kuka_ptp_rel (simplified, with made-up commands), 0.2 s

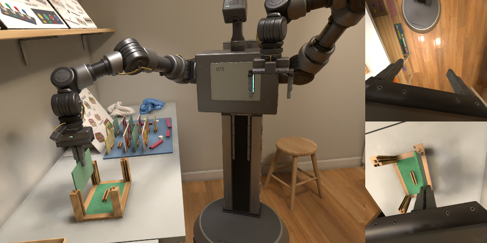R joints 111 5 130 57 66 40 4, 641 -445 166, 0 1 -100, 38 -92 -1, 3. L joints 141 26 -99 129 -69 44 -162, 356 151 339, 0 0 -100, 0 100 0, 110. Torso joints 665. Base. Camera 1258 177 576, -88 -34 -34, -33 94 -8

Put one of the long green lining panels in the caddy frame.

R: PTP_REL {A1 -3.14, A2 -0.21, A3 -0.25, A4 0.15, A5 -1.53, A6 -3.06, A7 -0.95}
R: GRIP(0.0)
L: PTP_REL {A1 0.03, A2 0.00, A3 0.05, A4 0.07, A5 0.03, A6 0.01, A7 0.10}
